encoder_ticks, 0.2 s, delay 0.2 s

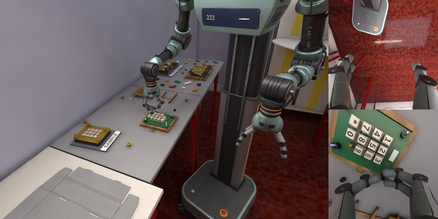R joints -32 25 114 22 -80 52, 247 -334 44, 0 0 -100, 75 -66 0, 3, tips 0 -13 130, 12 7 130, -12 7 130. L joints -28 5 128 4 -99 -75, 262 250 115, 0 0 -100, -21 98 0, 126, tips 0 75 145, 12 -74 147, -12 -74 147. Torso joints 924. Base. Camera 861 383 621, -59 -61 -53, -69 72 -6
1687,2337,3340,2294,1139,2636,3,0,-13,130,12,7,130,-12,7,130,1729,2100,3500,2093,916,1195,126,0,75,145,12,-74,147,-12,-74,147,924,0,0,2048

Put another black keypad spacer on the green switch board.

1696,2317,3303,2281,1163,2615,0,0,-10,128,12,4,129,-12,5,129,1729,2099,3500,2093,916,1195,126,0,75,145,12,-74,147,-12,-74,147,924,0,0,2048
